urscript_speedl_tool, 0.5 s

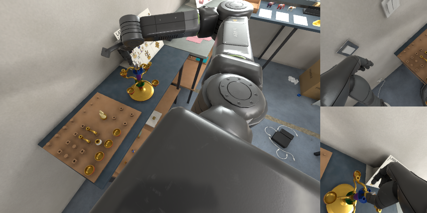R -153 399 518, 8 98 18, -67 -8 74, 13, tips 15 27 125, 15 67 125, 6 43 74, -10 40 66, -21 39 59. L -510 157 -8, 21 97 -15, 79 -26 -56, 96, tips 15 12 123, 21 -106 124, 4 -106 125, -13 -107 122, -28 -104 102. Base. Head -55 57. Camera 698, 0 84 54, 100 0 0

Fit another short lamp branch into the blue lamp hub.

speedl(in_tool([0.246, -0.025, 0.074, -0.08, 0.35, -1.50]), a=5) # right
rq_move(221) # right
set_thumb([0.000, 0.000, 0.000]) # right
set_index([0.000, 0.000, 0.000]) # right
set_middle([0.000, 0.000, 0.000]) # right
set_ring([0.000, 0.000, 0.000]) # right
set_little([0.000, 0.000, 0.000]) # right
speedl(in_tool([-0.001, 0.001, 0.000, 0.00, 0.00, 0.00]), a=5) # left
rq_move(0) # left
set_thumb([0.000, 0.000, 0.000]) # left
set_index([0.000, 0.000, 0.000]) # left
set_middle([0.000, 0.000, 0.000]) # left
set_ring([0.000, 0.000, 0.000]) # left
set_little([0.000, 0.000, 0.000]) # left
set_base([0.000, 0.000, 0.000])
set_head([0.00, 0.00])
